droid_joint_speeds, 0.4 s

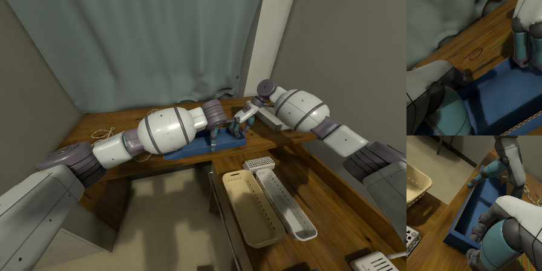R joints 89 47 -51 78 100 -89 -70, 774 -304 137, 0 -4 -100, -9 100 -4, 10, tips 22 45 151, 29 74 153, 6 76 153. L joints 99 16 -77 98 35 -93 79, 757 -122 133, 0 -1 -100, -100 -8 0, 119, tips 21 15 151, 30 -131 153, 6 -127 155. Torso joints 409. Base. Head -9 40. Camera 228 -12 611, 76 -11 -64, -15 -99 0

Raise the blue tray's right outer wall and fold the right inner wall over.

[0.01, -0.01, -0.01, -0.03, -0.01, -0.02, -0.03, 1.00, 0.001, 0.009, -0.003, 0.001, -0.006, -0.003, 0.000, -0.005, -0.001, 0.00, 0.00, 0.00, 0.00, 0.00, 0.00, 0.00, 0.09, 0.000, 0.000, 0.000, 0.000, 0.000, 0.000, 0.000, 0.000, 0.000, 0.000, 0.000, 0.000, 0.000, 0.00, 0.00]
